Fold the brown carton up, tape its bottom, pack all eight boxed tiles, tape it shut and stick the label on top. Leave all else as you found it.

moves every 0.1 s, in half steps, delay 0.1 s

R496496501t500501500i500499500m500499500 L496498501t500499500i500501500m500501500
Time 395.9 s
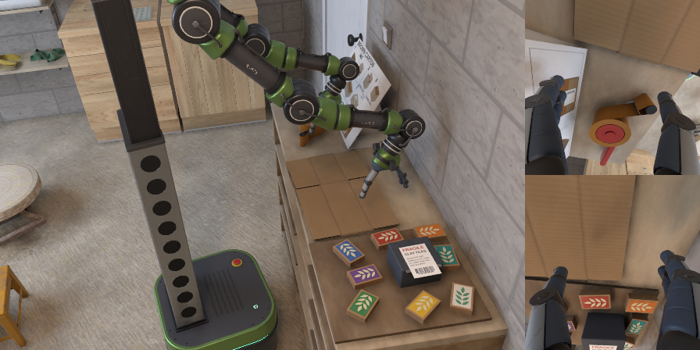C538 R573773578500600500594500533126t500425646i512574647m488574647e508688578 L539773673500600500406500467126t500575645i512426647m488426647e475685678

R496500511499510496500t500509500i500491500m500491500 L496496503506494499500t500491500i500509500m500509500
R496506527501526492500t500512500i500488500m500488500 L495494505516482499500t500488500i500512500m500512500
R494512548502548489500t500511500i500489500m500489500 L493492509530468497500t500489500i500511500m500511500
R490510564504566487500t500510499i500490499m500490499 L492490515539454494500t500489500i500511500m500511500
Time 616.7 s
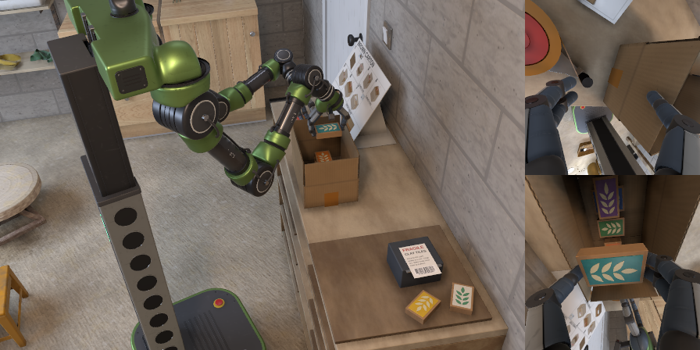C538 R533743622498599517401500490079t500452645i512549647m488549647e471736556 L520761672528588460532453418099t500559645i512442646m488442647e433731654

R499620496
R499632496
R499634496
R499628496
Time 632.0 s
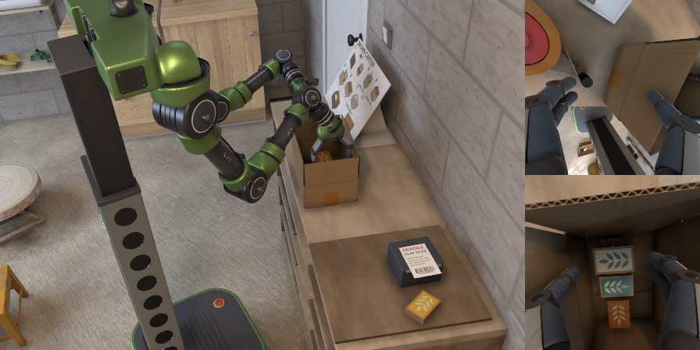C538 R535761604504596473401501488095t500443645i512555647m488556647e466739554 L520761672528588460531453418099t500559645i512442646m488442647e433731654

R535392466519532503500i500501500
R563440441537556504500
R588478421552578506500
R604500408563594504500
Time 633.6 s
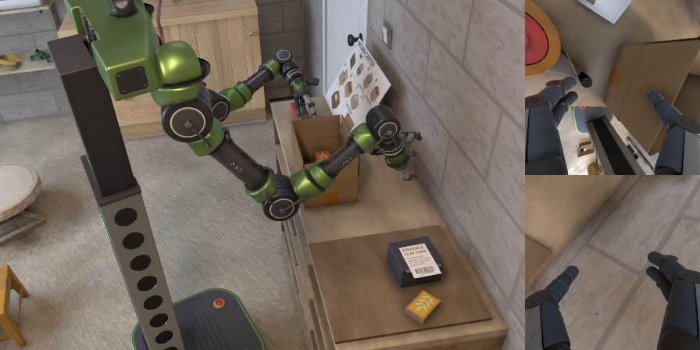C538 R592733562560555558515421559097t500442645i512557647m488557647e490734528 L520761672528588461532453418099t500559645i512442646m488442647e433731654

R555508394569608527500
R545518389566608534500
R534528389567608538500
R522540387564608542500
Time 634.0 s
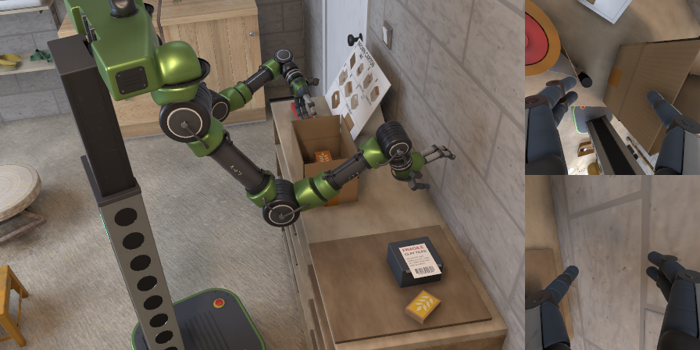C538 R603733544582547533549413502097t500442645i512557647m488557647e491734522 L520760672528588461532453418099t500559645i512442646m488442647e433731654

R510552389562608545500
R496562391561606549500
R484568393559606553500
R473572395558604555500
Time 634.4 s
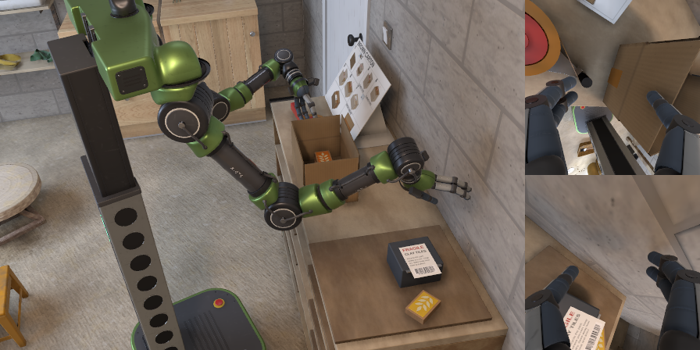C538 R606742524579562501550437440097t500442645i512557647m488557647e493733517 L520761672528588461532453418099t500559645i512442646m488442647e433731654

R465572396556604558500
R456572396552604560500
R450572395551604561500
R444568392551606561500
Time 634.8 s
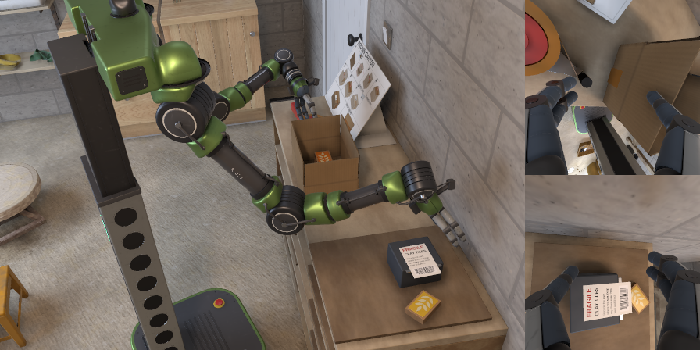C538 R601755506548587486515476404097t500442645i512557647m488557647e496730510 L520760672528588461532453418099t500559645i512442646m488442647e433731654

R439564390549604561500
R437554389544598558500
R440544394537588551500
R449532411529572540500
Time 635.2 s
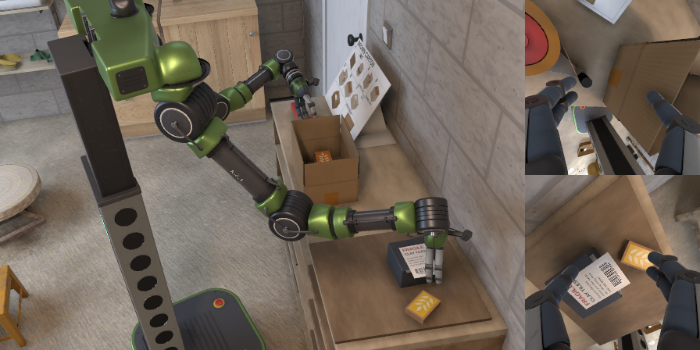C538 R591767487507600496459500409097t500442645i512557647m488557647e498726500 L520760672528588461532453418099t500559645i512442646m488442647e433731654

R459524434521554529500
R475512461511532516500
hold
hold
